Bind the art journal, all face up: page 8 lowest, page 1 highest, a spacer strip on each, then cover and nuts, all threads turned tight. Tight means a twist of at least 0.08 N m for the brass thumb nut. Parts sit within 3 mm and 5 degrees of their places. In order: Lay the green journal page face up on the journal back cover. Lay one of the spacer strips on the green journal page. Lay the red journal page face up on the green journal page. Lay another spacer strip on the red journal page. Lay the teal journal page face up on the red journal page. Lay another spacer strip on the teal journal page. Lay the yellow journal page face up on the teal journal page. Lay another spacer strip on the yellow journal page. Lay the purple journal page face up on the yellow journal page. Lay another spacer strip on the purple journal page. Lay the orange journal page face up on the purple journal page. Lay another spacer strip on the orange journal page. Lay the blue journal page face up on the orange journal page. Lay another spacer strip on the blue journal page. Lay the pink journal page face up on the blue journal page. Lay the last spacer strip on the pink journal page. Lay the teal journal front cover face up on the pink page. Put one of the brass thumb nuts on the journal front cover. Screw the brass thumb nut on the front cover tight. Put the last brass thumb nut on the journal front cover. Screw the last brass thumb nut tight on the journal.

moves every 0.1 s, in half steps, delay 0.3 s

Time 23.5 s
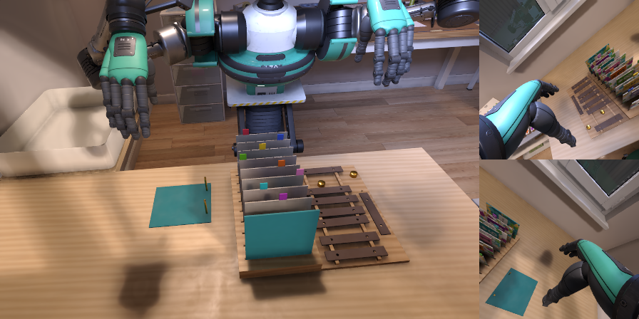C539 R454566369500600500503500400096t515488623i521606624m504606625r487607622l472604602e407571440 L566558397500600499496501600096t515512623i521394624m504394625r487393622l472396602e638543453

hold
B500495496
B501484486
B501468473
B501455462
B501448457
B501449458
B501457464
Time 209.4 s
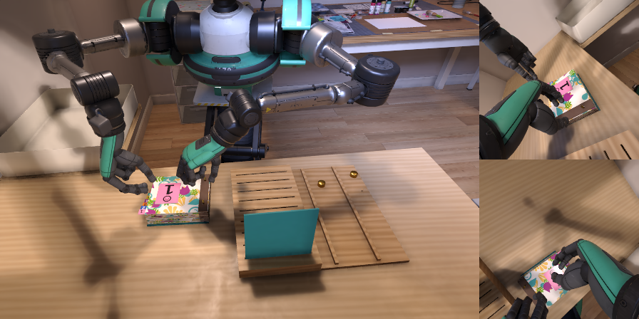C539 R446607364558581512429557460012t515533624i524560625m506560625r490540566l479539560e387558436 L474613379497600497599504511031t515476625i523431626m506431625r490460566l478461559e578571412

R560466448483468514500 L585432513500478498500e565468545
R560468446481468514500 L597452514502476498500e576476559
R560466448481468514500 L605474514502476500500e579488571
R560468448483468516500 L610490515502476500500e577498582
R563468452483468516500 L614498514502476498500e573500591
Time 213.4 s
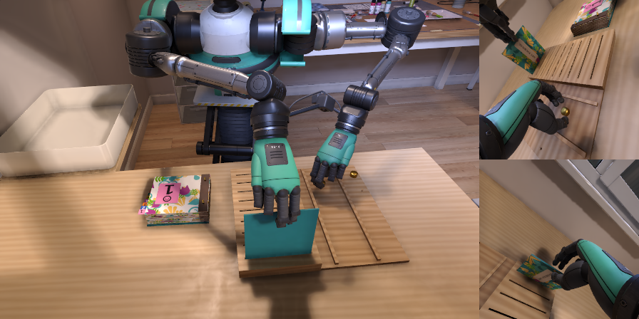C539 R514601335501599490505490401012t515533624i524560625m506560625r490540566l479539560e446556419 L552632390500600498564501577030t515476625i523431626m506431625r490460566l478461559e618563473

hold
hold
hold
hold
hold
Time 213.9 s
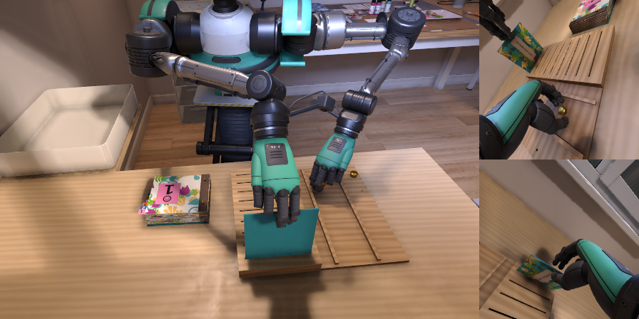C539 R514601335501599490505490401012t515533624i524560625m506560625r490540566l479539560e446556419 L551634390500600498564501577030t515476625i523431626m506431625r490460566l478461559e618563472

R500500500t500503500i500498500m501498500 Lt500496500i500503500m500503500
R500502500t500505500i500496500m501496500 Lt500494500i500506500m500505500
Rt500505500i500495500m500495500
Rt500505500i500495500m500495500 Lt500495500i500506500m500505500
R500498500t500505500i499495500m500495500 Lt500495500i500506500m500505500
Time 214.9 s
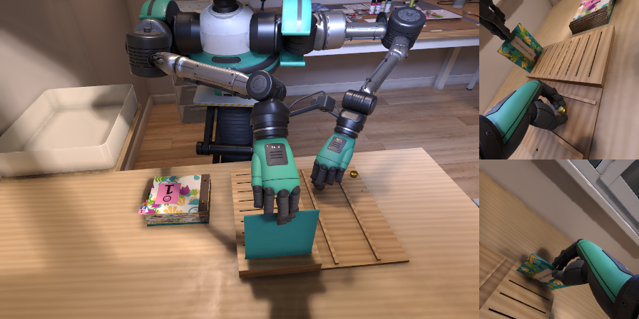C539 R514600335501599490505490401000t515538625i524553626m506553626r490540566l479539560e447555419 L551634390500600498564501577015t515469625i524440626m506439626r490460566l478461559e618563472

R438444497t503524489i497487495m499488494r500500497l501501498 Lt502485495r500500497l501499497
R415450494l501500498 Li499507497r500500497
R396464494r500500497l500500498 Lr500500497l500500498
R388474493r500500497l500500498 Lm499507497r500500497l500500498
R386482494505504495500
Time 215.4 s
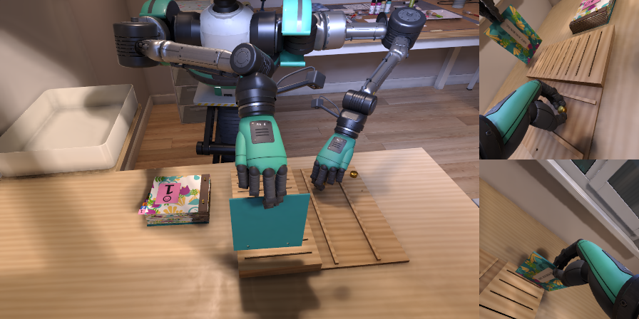C539 R503587334501599490505490401000t515541624i523554625m507554625r491540561l479540556e437549420 L552634390500600498564502577012t515466624i524440625m506439625r490460562l479460556e618563472

R393486496512510491500m498488494r499501497l500501498 Lt501487496r500499497l500499498
R414490500520516488500
R441494502525520482500
R458496505526522480500r500501499l500501499 Lr500499498l500499498
R462498506526522480500
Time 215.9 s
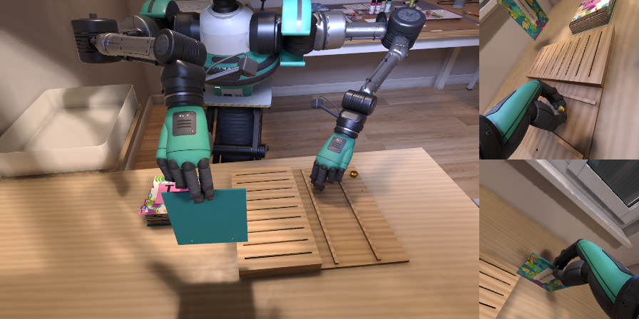C539 R476583334506600497499497400000t515541624i523554625m505553625r490541557l479541552e417548422 L551634390500600498564501577012t515466624i524440625m505439625r490459558l478459553e618563472

R464498506527522482500
R465500508526522480500r500502499l500500499 Lr499499499
R463502510526522480500
R460508513524522480500
R461512517524524480500
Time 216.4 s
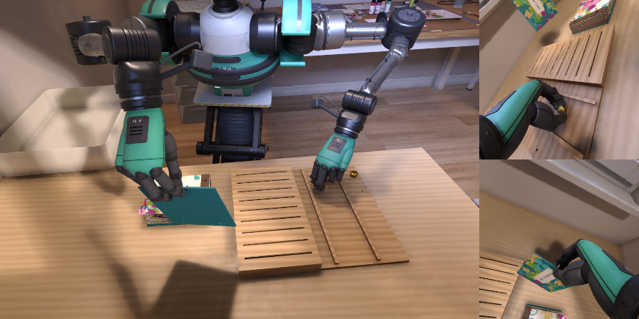C539 R466582336528595518480524405000t515541624i523554625m505553625r490543556l478542551e415550422 L551634390500600498564501577012t515466624i524441625m505439625r490458556l478458551e618563472

R459514519524524480500
R460514521524524478500t502523490
R460518523522524479500
R460522525522524479500 L500488500
R461522527522524481500 L500476500
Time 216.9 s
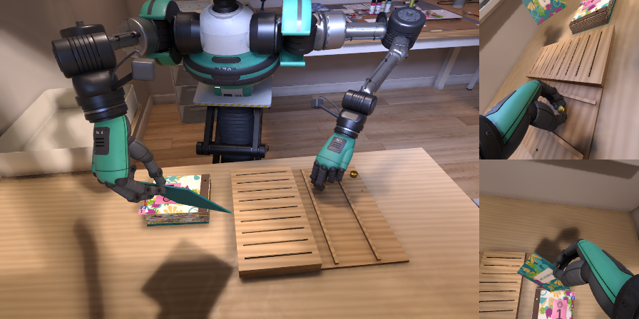C539 R458585340547584528468545417000t515541624i523554625m505553625r490543556l478541551e409553423 L551634390500600498564502577012t515466624i524441625m505439625r490458556l478458551e618563472

R461524529524526480500 L502458502
R464528532524524478500 L506446501
R464532534524524478500 L508430500502508498500
R465534538522524479500 L506426499503518495500
R466534540522524479500 L482446492505528493500
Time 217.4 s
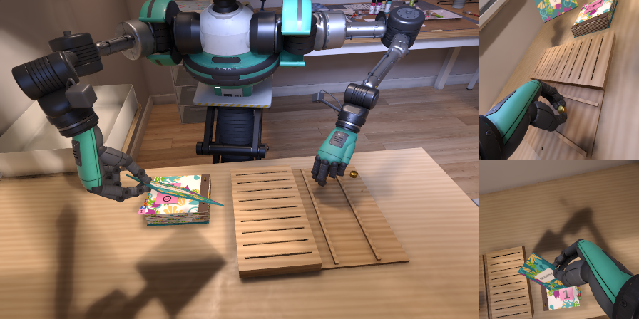C539 R449591348567568530462567436000t514541624i523553625m505553625r490543556l478541551e398559428 L552627390500600498564502577012t515466624i524441625m505439625r490458556l478458551e618562475

R466534540524524478500 L449476482504534491500
R468536540524524478500 L418492473504532491500
R470538541522524481500 L401494466505528493500i498508498r500499500
R473536545522524481500 L392494464503526493500e456518370
R476534548522522479500 L390492462503524493500
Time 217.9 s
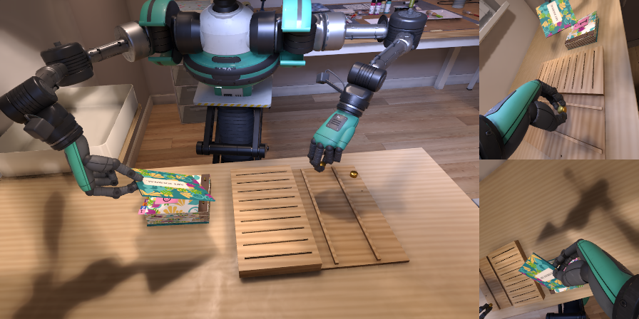C539 R441599357584547525465584459000t514541624i523553625m505553625r490543556l478541551e386568437 L544616387506600500579495561012t515466624i524441625m505439625r490458556l478458551e616564463

R478536550522522479500 L390490464503524493500
R480536549521522481500 L390492464503524493500
R480536549521522481500 L390492464501524494500
R482534549521522481500 L390492464501524496500e409500409
R483534547519520482500 L390492464503524495500e400496417
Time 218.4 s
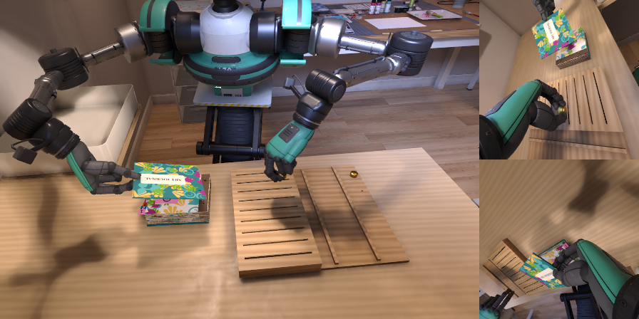C539 R436608369595528513474595483000t514541624i523553625m505553625r490543556l478541551e375575450 L517614377513599502590488541012t515466624i524441625m505439625r490457556l478458551e602568432

R486530540515516484500 L394492465503526493500e394494427
R491530524510510492500 L410494470502530491500e400496442
R496526509 L429496476503534493500e413496457
R500516502 L456496485503530493500
R500508500 L476498493501522496500
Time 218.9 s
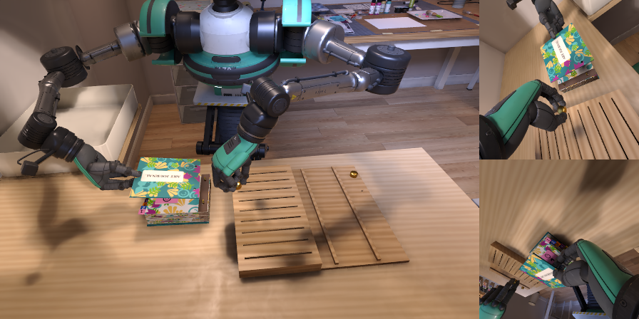C539 R432616379599514500486599500000t514541624i523553625m505553625r490543556l478541551e369578462 L490612368519598502596481519012t515466624i524441625m505439625r490457556l478458551e577568411

R500500500500500498500 L491496498500512498500
hold
L500500502
Rt501524489m500489494
hold
